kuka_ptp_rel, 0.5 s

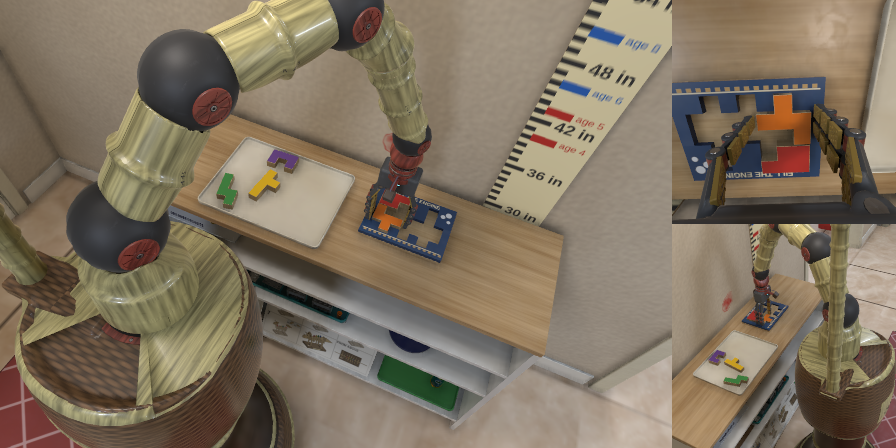R joints 28 37 35 81 1 28 -31, 576 -273 45, -1 1 -100, -4 100 1, 84. Torso joints 285. Base. Camera -177 -385 1010, 56 18 -81, 41 -91 8

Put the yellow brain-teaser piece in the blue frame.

PTP_REL {A1 -3.13, A2 -5.77, A3 0.92, A4 5.05, A5 -0.12, A6 -0.29, A7 3.81}
GRIP(43.5)
